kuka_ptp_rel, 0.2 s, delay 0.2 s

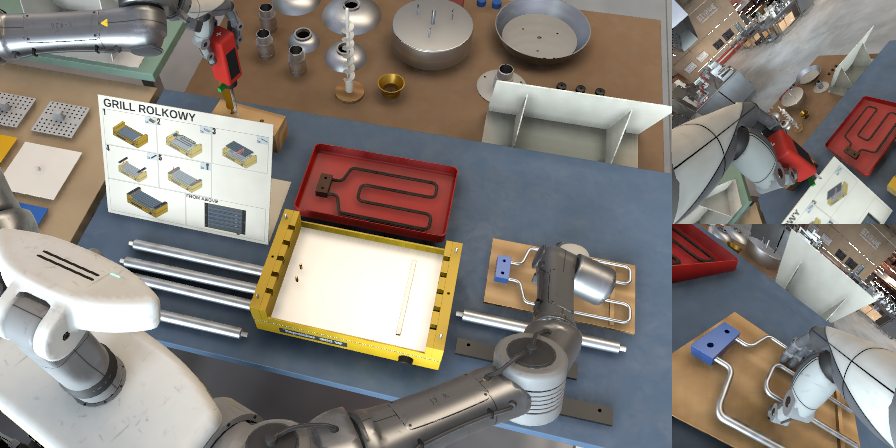R joints 68 50 -91 53 113 -25 -14, 809 -409 24, 0 4 -100, 94 33 1, 69, tips 12 8 134, 25 93 136, 6 94 135, -11 94 131. L joints 112 83 -90 116 85 -69 60, 643 297 479, 0 0 -100, -100 0 0, 36, tips 14 -24 134, 26 -75 135, 7 -76 135, -11 -47 60. Torso joints 758. Base. Camera 20 -416 1280, 43 33 -84, 56 -83 -4

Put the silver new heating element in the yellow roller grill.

R: GRIP(66.3)
R: SET_thumb({thumb_x -0.2, thumb_y 2.0, thumb_z -0.1})
R: SET_index({index_x 0.0, index_y -1.1, index_z 0.0})
R: SET_middle({middle_x 0.1, middle_y -1.9, middle_z -0.1})
R: SET_ring({ring_x 0.0, ring_y -2.2, ring_z 0.0})
L: GRIP(20.8)
L: SET_thumb({thumb_x 0.0, thumb_y -1.0, thumb_z 0.0})
